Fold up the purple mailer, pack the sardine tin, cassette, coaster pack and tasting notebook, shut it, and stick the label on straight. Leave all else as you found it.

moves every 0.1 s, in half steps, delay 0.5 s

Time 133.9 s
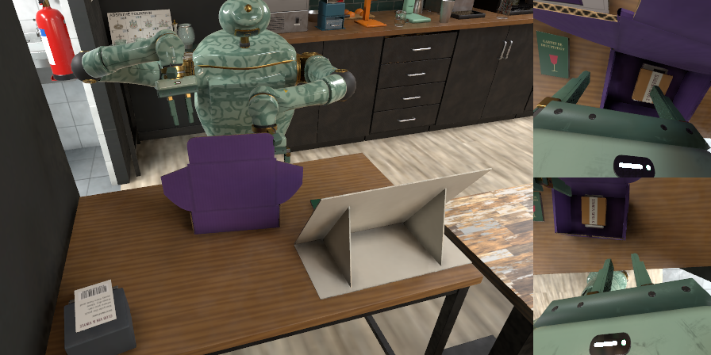C533 R439624508513594469409499459033e363591541 L502652475502598479401499487106e555603530

L605530509
L598528507
L561518506501498497500
L522506503
hold
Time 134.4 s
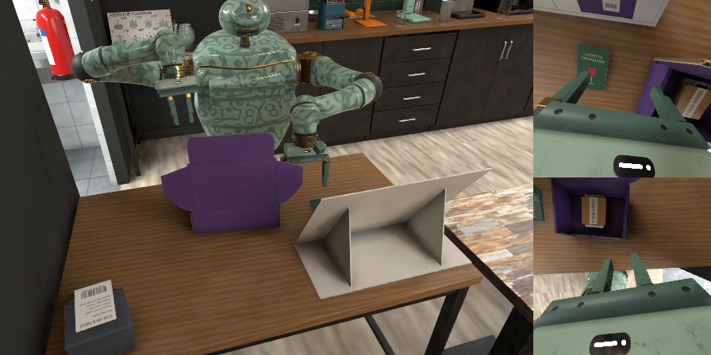C533 R439624508513594469409499459033e363591541 L530660477503598479401500485106e578609538

hold
hold
hold
hold
L496538508
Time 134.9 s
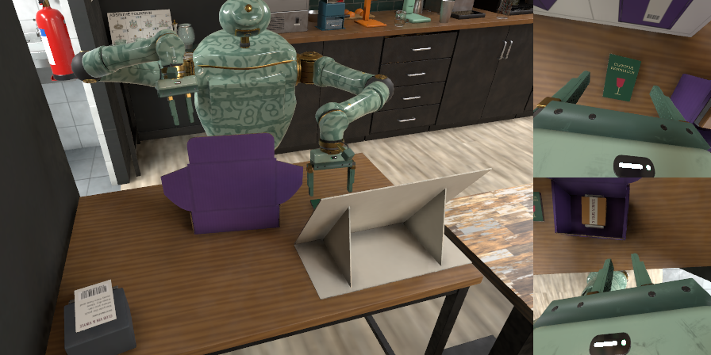C533 R439624508513594469409499459033e363591541 L546665478503598480401500484106e589613546

L494572513
L496578512
L496558508
L497536503
L498520501
L501512502
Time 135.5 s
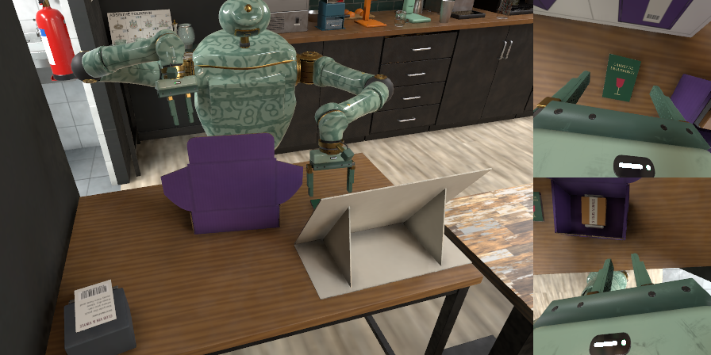C533 R439624508513594469409499459033e363590541 L546668479504598480401500484106e589614546

L501510502
L500510500
L500508500
L499504503
L501502502
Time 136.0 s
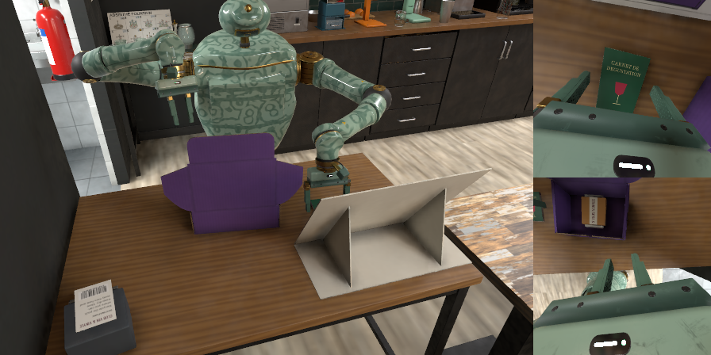C533 R439624508513594469409499459033e363590541 L545682480504598480401500484106e589622546

L501502502500502500500
hold
hold
L501500502500500500478
L501498502500500500460
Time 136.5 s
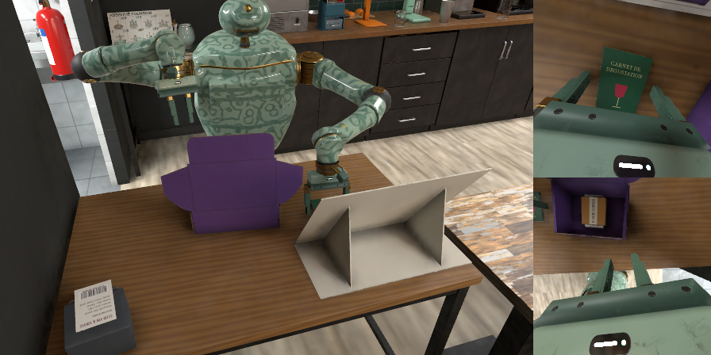C533 R439624508513594469409499459033e363590541 L545684480504598480401500483106e589623546

L501496502500500500460
L500496500500500500460
L498496501
L498498501500500500460
L500498500500500500487
hold
L501498502
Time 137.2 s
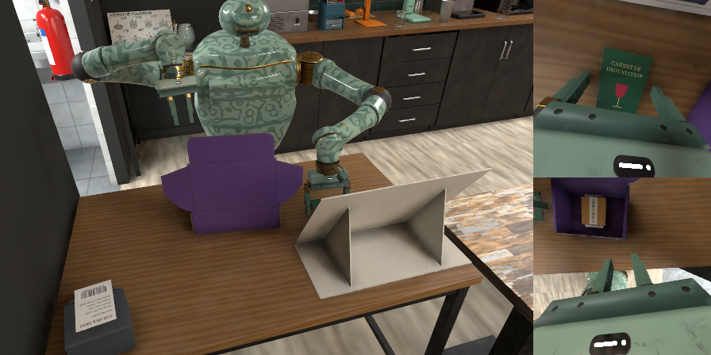C533 R439624508513594469409499459033e363591541 L545684480503598479401500484106e589623547

hold
hold
hold
hold
hold
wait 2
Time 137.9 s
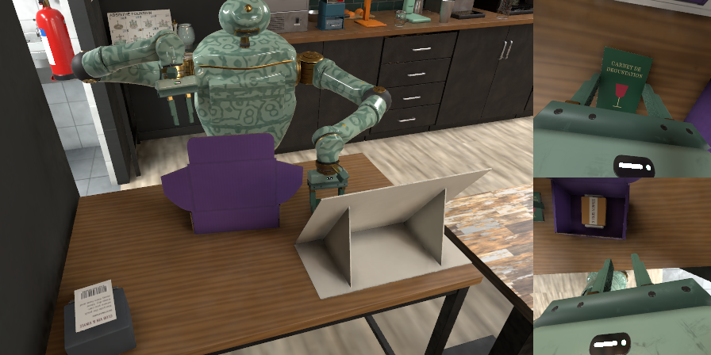C533 R439624508513594469409499459033e363590541 L545684480503598480401500484074e589623547

L501472502
L500446500
L494430500
L481432500
L457436498
L433446496500502500500
L414452497
L408454497500504500500
L405454496
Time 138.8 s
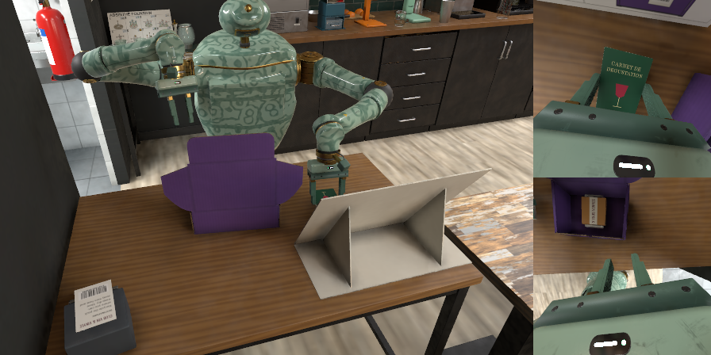C533 R439624508513594469409499459033e363590541 L544673480503598479401500484074e590618546

L405456496
L403456496501502502500
L404458498499504503500
L406464498498504501500
L407472495
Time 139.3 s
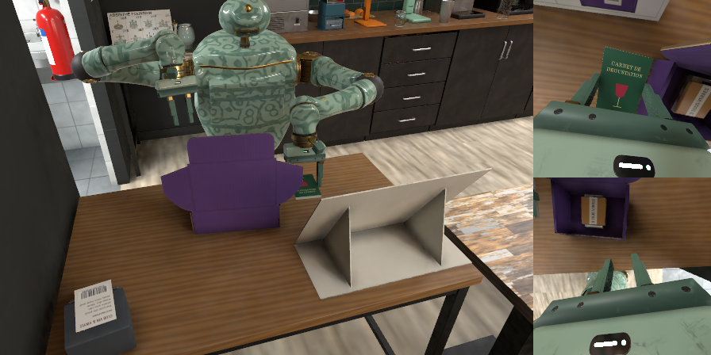C533 R439624508513594469409499459033e363590540 L525659479503598479401500486074e579609539

L408486492500502500500
L410504492
L411528489498502501500
L418542489
L447530494
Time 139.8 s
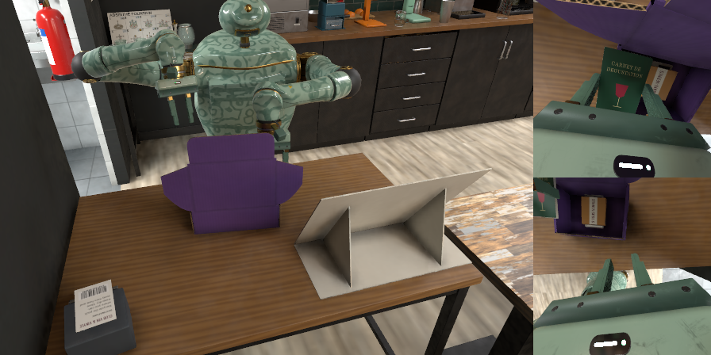C533 R439624508513594469409499459033e363590540 L500649478503598480401500488074e559601532

hold
L502500499
hold
hold
hold
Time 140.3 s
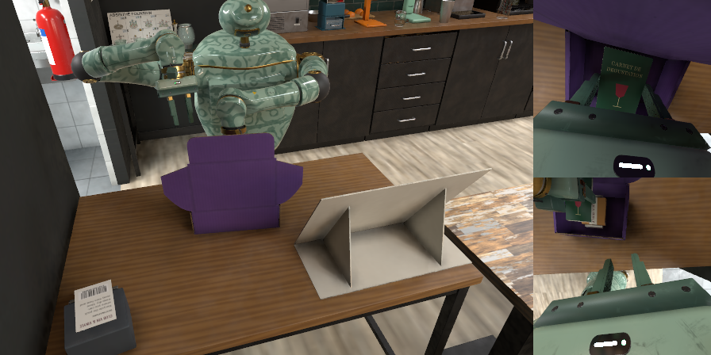C533 R439624508513594469409499459033e363590540 L477654475503598480401500489074e536603529

L501530502
L500560500
L502566499
L500550500
L501530502
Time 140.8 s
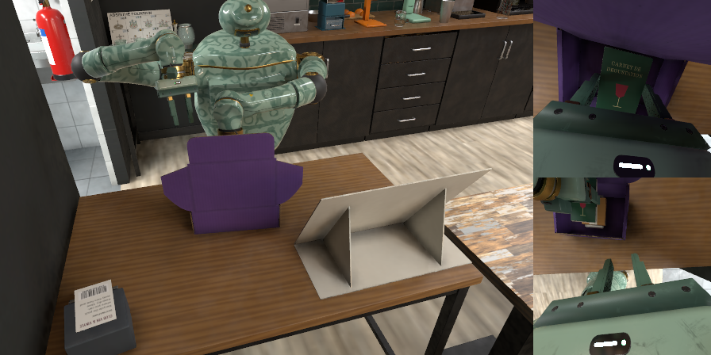C533 R439624508513594469409499459033e363590541 L476655475502598479401500489074e534605529

L501516502
L500510500
L500510500
L499510503
L501508502
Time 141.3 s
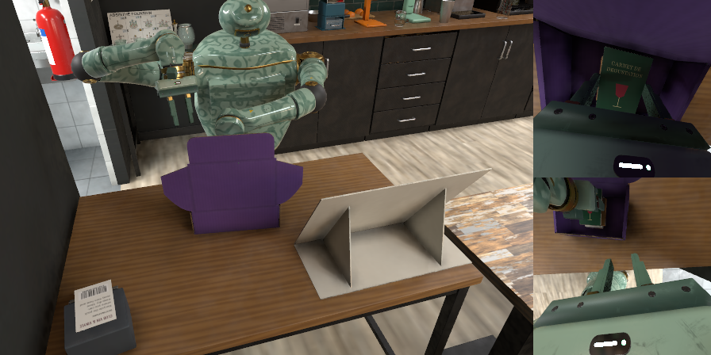C533 R439624508513594469409499459033e363591541 L476668475502598479401500489074e534612528

L501504502
hold
hold
L501502502500500500510
L501502502500500500516
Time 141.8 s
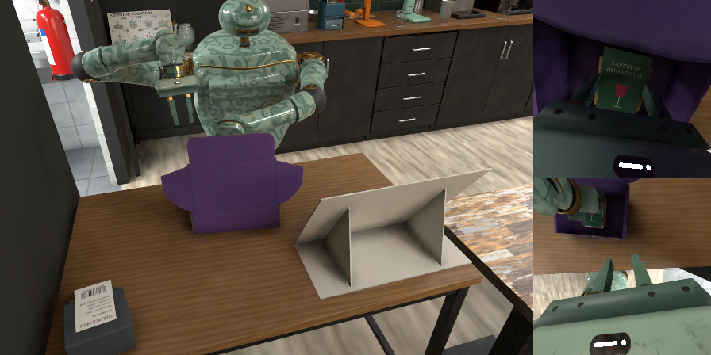C533 R439624508513594469409499459033e363590541 L476671475502598479401500489074e534614528

L500500500
L500496500
hold
L501488502
L503454501
L504420501498502501495
